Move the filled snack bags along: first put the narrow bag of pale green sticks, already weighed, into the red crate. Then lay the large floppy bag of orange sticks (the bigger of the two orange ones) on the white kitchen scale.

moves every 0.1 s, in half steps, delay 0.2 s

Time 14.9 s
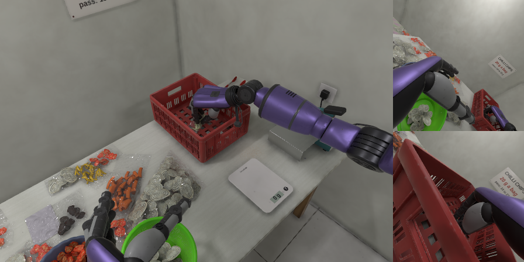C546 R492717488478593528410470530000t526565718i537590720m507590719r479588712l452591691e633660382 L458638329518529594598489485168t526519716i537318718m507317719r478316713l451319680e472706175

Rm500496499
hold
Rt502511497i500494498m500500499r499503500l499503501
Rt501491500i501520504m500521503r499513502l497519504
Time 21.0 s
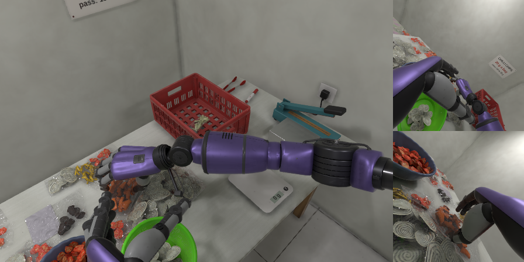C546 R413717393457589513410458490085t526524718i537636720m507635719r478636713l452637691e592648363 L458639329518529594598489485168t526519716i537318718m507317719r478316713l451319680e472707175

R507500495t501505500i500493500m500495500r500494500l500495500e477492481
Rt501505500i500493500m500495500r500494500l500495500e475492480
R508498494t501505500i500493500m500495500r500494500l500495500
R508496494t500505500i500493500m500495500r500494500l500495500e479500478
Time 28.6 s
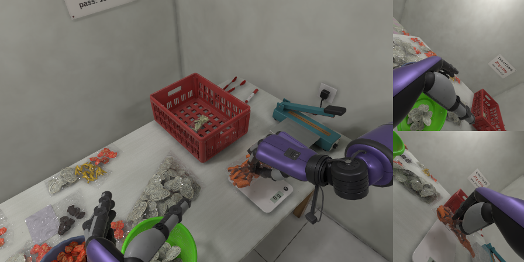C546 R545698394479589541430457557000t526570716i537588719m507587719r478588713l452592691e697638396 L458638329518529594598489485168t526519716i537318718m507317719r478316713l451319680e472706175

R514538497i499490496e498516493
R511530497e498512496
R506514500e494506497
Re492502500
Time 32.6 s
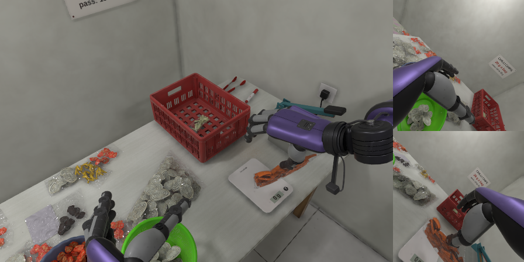C546 R551670396483592535428464559119t526510717i537655719m507656719r478656713l452659690e701620400 L458639329518529594598489485168t526519716i537318718m507317719r478316713l451319680e472706175

Rt500500501
hold
hold
hold
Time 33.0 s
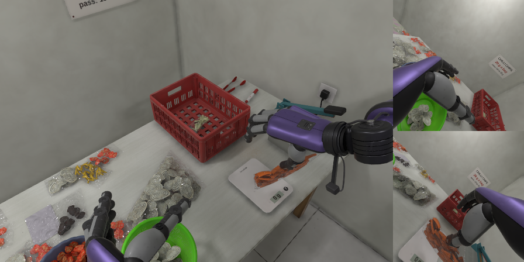C546 R551670396483592535428464559120t526509718i537655719m507656719r478656713l452659690e701620400 L458639329518529594598489485168t526519716i537318718m507317719r478316713l451319680e472706175

hold
Rt500500499
hold
hold
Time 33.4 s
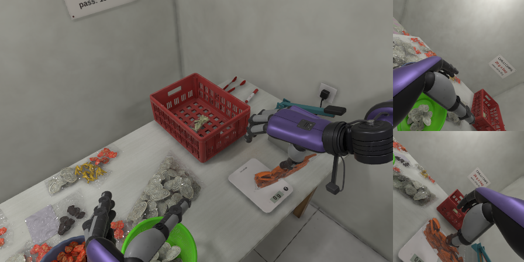C546 R551670396483592535428464559120t526509718i537655719m507656719r478656713l452659690e701620400 L458639329518529594598489485168t526519716i537318718m507317719r478316713l451319680e472706175

hold
hold
hold
hold
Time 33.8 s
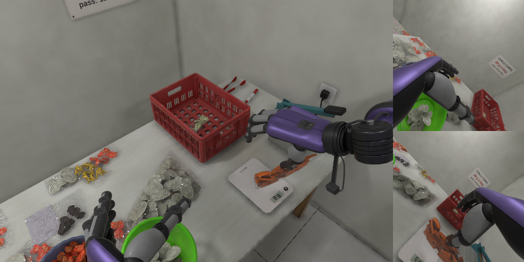C546 R551670396483592535428464559120t526509717i537655719m507656719r478656713l452659690e701620400 L458639329518529594598489485168t526519716i537318718m507317719r478316713l451319680e472706175

hold
Rt500500501
hold
hold
hold
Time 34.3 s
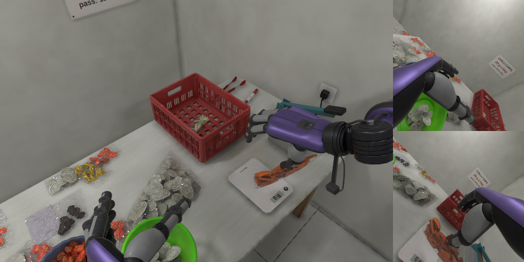C546 R551670396483592535428464559121t526508718i537655719m507656719r478656713l452659690e701620400 L458639329518529594598489485168t526519716i537318718m507317719r478316713l451319680e472706175

hold
hold
hold
Rt499501499
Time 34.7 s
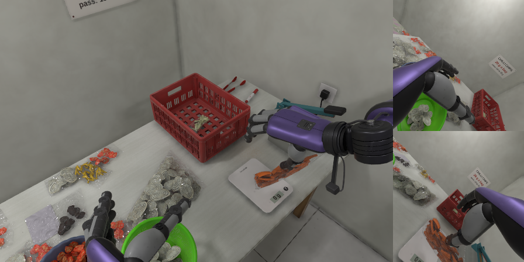C546 R551670396483592535428464559121t527508718i537655719m507656719r478656713l452659690e701620400 L458639329518529594598489485168t526519716i537318718m507317719r478316713l451319680e472706175

hold
hold
hold
hold
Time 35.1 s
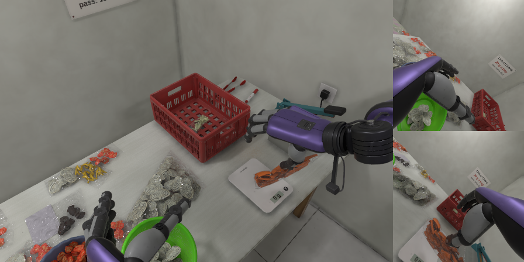C546 R551670396483592535428464559120t526509717i537655719m507656719r478656713l452659690e701620400 L458639329518529594598489485168t526519716i537318718m507317719r478316713l451319680e472706175

hold
hold
hold
hold
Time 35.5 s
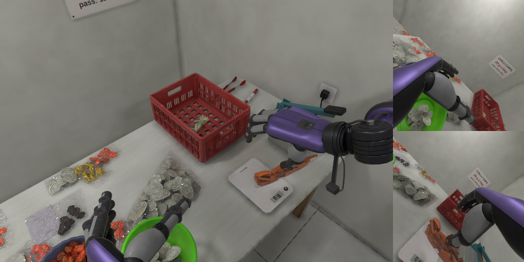C546 R551670396483592535428464559120t526509717i537655719m507656719r478656713l452659690e701620400 L458639329518529594598489485168t526519716i537318718m507317719r478316713l451319680e472706175

hold
Rt500501501
R500498500t500510500i500491500m500492500r500492500l500489501
R496502504499500501500t500513500i500487500m500488500r500489500l500485501
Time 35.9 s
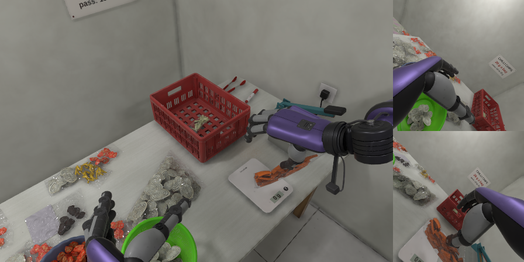C546 R551670396483592535428464559120t526509717i537655719m507656719r478656713l452659690e701620400 L458639329518529594598489485168t526519716i537318718m507317719r478316713l451319680e472706175

R489504512497500500500i500487500m500488500r500489500l500488500
R484504518496500499500t500511500i500488500m500488500r500488500l500489500
R477504525494502500500t500510500i500488500m500488500r500488500l500488500
R471504528493502502500t500510500i500488500m500488500r500488500l500488500
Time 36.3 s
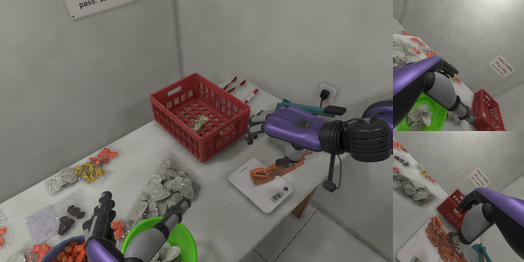C546 R549672398484593533428466560092t527522718i537639719m507641719r478642713l452641691e700620400 L458639329518529594598489485168t526519716i537318718m507317719r478316713l451319680e472706175

R469506534494500503500t500510500i500488500m500488500r500488500l500489500e473504503
R462510538494500503500t499510500i500489500m500488500r500488500l500495500e469504504
R458516543493502502500t499510500i500495500m500495500r500494500l500496500e465510506
R454524544492502503500t500499500i499500500r500494500l500496500e461516504
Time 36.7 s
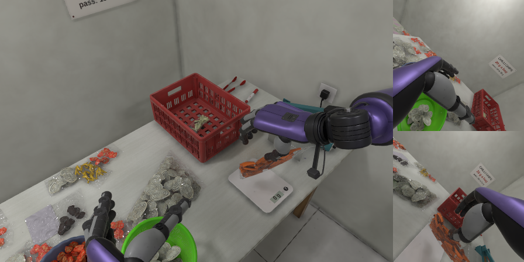C546 R540675407485595527428471563060t526536718i537621719m507622719r478623713l452627691e696619401 L458638329518529594598489485168t526519716i537318718m507317719r478316713l451319680e472706175

R458530543493502505500t500504499i500497499m500498499r500493500l500493500
R468538535493502505500t500504500i500498500m500497500r500499500l499500500
R477542525493502505500m500498500l500502500
R484542518493502505500t500501500i500502500r500502500l500502500
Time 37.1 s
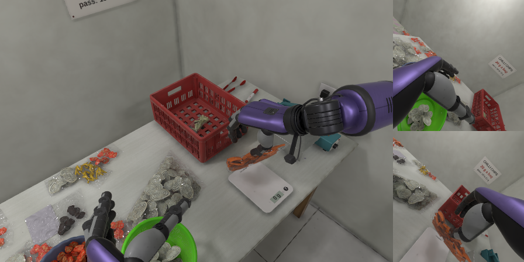C546 R532682414487597520428476566054t527539717i537619719m507621719r478618713l452622691e689621402 L458639329518529594598489485168t526519716i537318718m507317719r478316713l451319680e472706175

R495542506493502505500t500507499i500496500m500497500r500495500l500494500
R508540494493502505500t500501500i500501500m501500500r500500499l500499500
R520538481493502505500t500506499i500498500m500499500r500496499l500496500e508520494
R527532473493502502500t499499500i500502500m500501500r500504500l500504500e510512495
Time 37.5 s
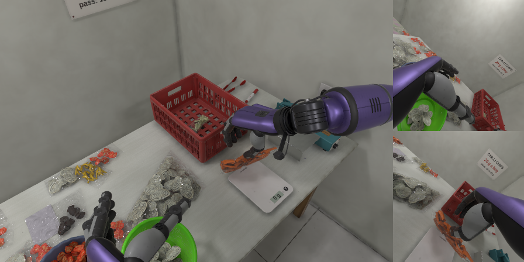C546 R531692416486598513429481568048t527545717i537618719m507619719r478617713l452620691e689626401 L458639329518529594598489485168t526519716i537318718m507317719r478316713l451319680e472706175

R530528468493502502500
R531526466493502502500t499498501m500501500
R531528466493502499500
R531530466494500497500
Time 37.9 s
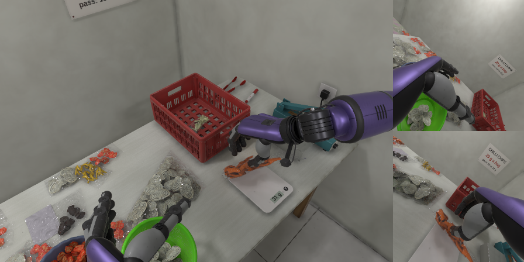C546 R536698410484598508431483570050t526544718i537620719m507620719r478621713l452624691e695628399 L458638329518529594598489485168t526519716i537318718m507317719r478316713l451319680e472706175

R527530471494500497500
R524532471
R519532477
R516530480e493510499
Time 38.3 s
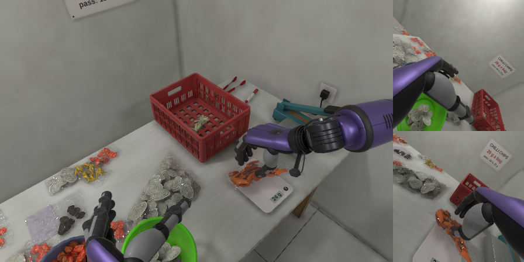C546 R542705403484599505431485571050t526543718i537620719m507620719r478621713l452624691e700631397 L458638329518529594598489485168t526519716i537318718m507317719r478316713l451319680e472706175

R514526485
R512524487
R512522487t500500499
R509520487
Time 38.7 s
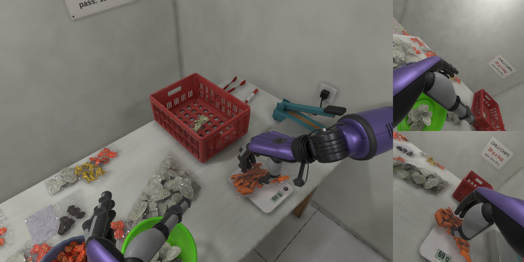C546 R545712399485599505431486571050t526544718i537620719m507620719r478621713l452624691e701633396 L458639329518529594598489485168t526519716i537318718m507317719r478316713l451319680e472706175

R508518488499500499500
R507518490
R507516493r500497500l500498500
Rt500501500i500498500m500499500r500494500l500495500
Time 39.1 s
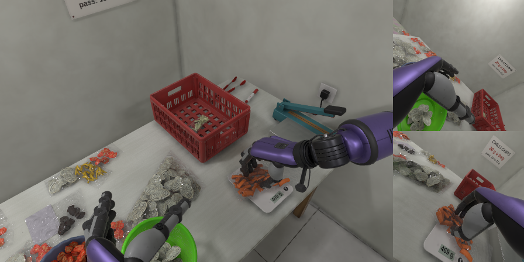C546 R546715398485599505431486571049t526545717i537620719m507620719r478622713l452624691e702635396 L458638329518529594598489485168t526519716i537318718m507317719r478316713l451319680e472706175

Rt500505500i500497500m500498500
Rt500506499i500496499
Rm500498499r500496499l500498500
Rt500501500m500498500
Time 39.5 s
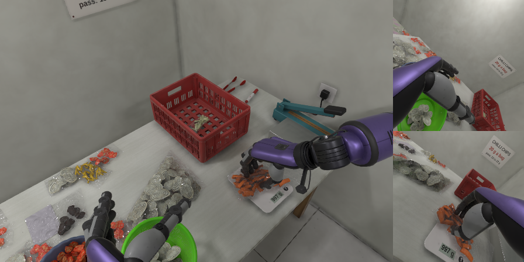C546 R546715398485599505431486571043t527549716i537619719m507619719r478618713l452619691e703635395 L458639329518529594598489485168t526519716i537318718m507317719r478316713l451319680e472706175

Rt500498501i500499500m500499500
Rt499497501
Rr500497500l500499500
Ri500499500
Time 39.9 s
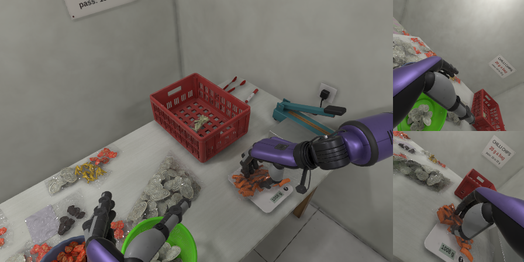C546 R546715398485599505431486571044t527548717i537618719m507618719r478617713l452618691e703635395 L458639329518529594598489485168t526519716i537318718m507317719r478316713l451319680e472706175

Rt499498500
Rt497483501r500497499
Rt496480501
Rt496482502
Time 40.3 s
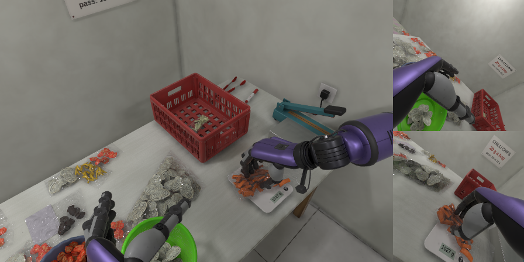C546 R546715398485599505431486571048t526544717i537618719m507618719r478617713l452617691e703635395 L458638329518528594598489485168t526519716i537318718m507317719r478316713l451319680e472706175

Rm500501501
Rt497489502
Rt497488502i500501501
Rt496486501
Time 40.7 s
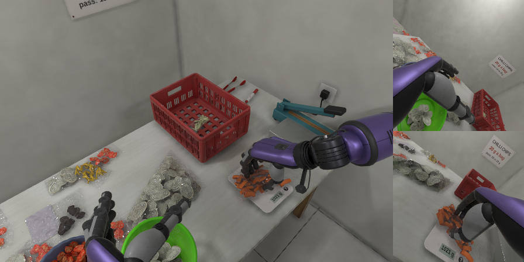C546 R546715398485599505431486571057t525533719i537617719m507617719r478616713l452617691e703635395 L458638329518528594598489485168t526519716i537318718m507317719r478316713l451319680e472706175

Rt496484501
Rt496484500
Rt497484500i500502500
Rt497484500
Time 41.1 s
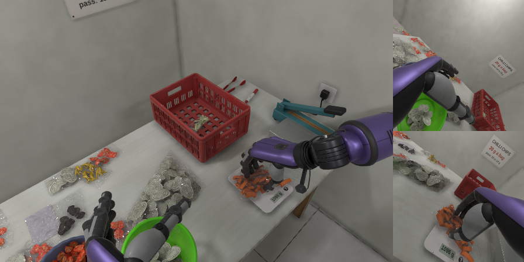C546 R546715398485599505431486571062t523528720i536616719m507617719r478616713l452617691e702635395 L458638329518528594598489485168t526519716i537318718m507317719r478316713l451319680e472706175

hold
Rt497485500
Rt497485500
Rt497485500
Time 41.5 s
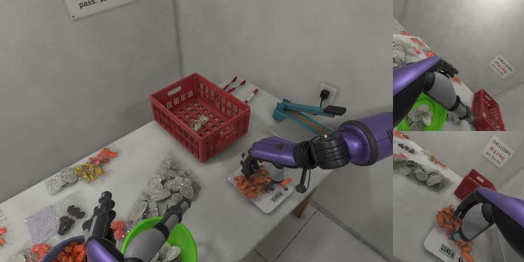C546 R546715398485599505431486571066t522524720i536615719m507617719r478615713l452617691e702635396 L458638329518528594598489485168t526519716i537318718m507317719r478316713l451319680e472706175

Rt497484500
Rt497483499
Rt497481499
Rt497480498
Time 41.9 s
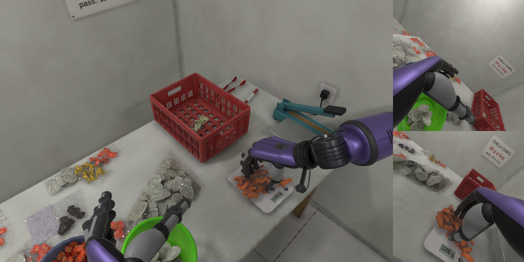C546 R546715398485599505431486571068t521521721i536615719m507617719r478615713l452617691e702635396 L458638329518528594598489485168t526519716i537318718m507317719r478316713l451319680e472706175

Rt497481498
Rt497481498
hold
hold
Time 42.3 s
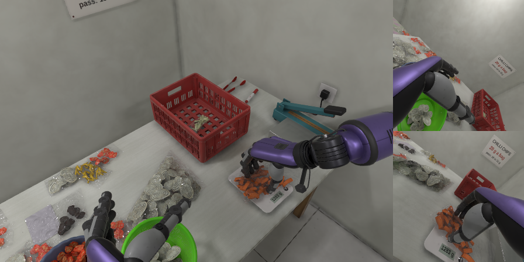C546 R546715398485599505431486571074t520516721i536614718m507617719r478614713l452617691e702635396 L458638329518528594598489485168t526519716i537318718m507317719r478316713l451319680e472706175

Rt497482498
Rt497481498
Rt497481497
Rt497477496
